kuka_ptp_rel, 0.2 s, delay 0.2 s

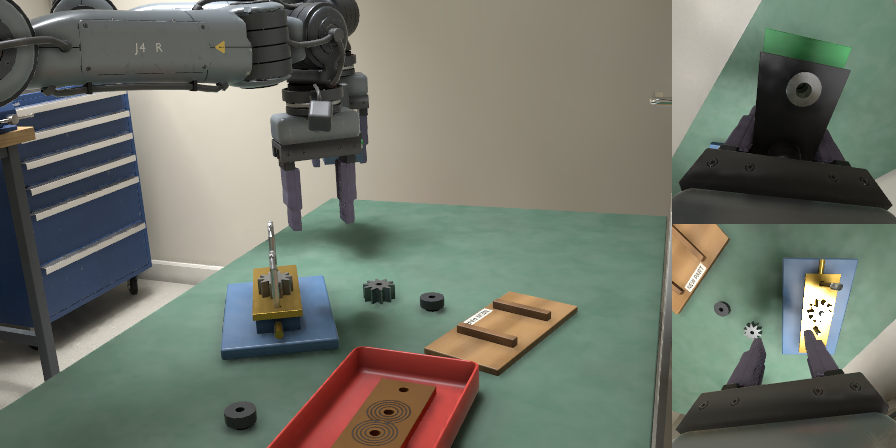R joints -7 4 -33 100 -5 -92 -62, 322 -48 987, 0 0 -100, -98 -18 0, 54. L joints -7 -4 7 101 -43 -95 -56, 376 222 1000, 0 0 -100, 100 -1 0, 60. Torso joints 713. Base. Camera 258 -910 1237, 9 95 -29, 99 -11 -6

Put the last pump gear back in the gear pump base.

R: PTP_REL {A1 4.21, A2 -2.35, A3 -0.09, A4 -9.36, A5 1.75, A6 4.73, A7 2.52}
L: GRIP(50.4)
